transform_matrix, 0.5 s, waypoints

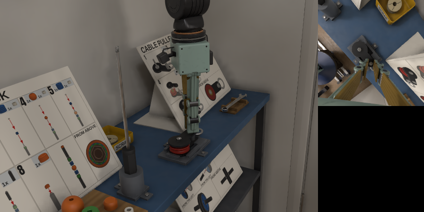R 720 -277 68, 0 0 -100, 68 -74 0, 20. Camera 272 506 495, 54 -75 -38, -83 -56 -7
matrix: 0.737 0.676 0.001 0.720 0.676 -0.736 -0.002 -0.277 0.000 0.002 -1.000 0.068; gripper: 0.020

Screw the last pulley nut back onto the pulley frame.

matrix: 0.006 1.000 0.003 0.720 1.000 -0.006 -0.001 -0.277 -0.001 0.003 -1.000 0.068
